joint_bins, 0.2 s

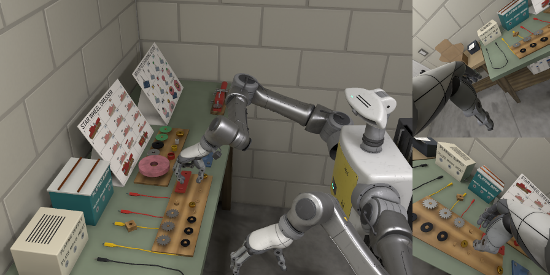R joints 99 46 -77 114 68 -91 99, 648 -37 143, 0 0 -100, 98 -18 0, 40, tips 14 23 134, 26 78 135, 7 79 135, -11 43 72. L joints 18 89 21 138 89 -93 52, 461 403 201, 0 0 -100, -100 0 0, 104, tips 9 10 133, 25 -112 135, 7 -113 135, -11 -113 131. Torso joints 615. Base. Camera 610 1180 1083, -1 -85 -53, -100 2 0

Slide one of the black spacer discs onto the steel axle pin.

133 108 122 117 127 128 138 98 128 128 128 128 128 128 128 128 128 128 128 128 129 129 128 128 128 128 128 255 128 128 128 128 128 128 128 128 128 128 128 128 127 128 128 128
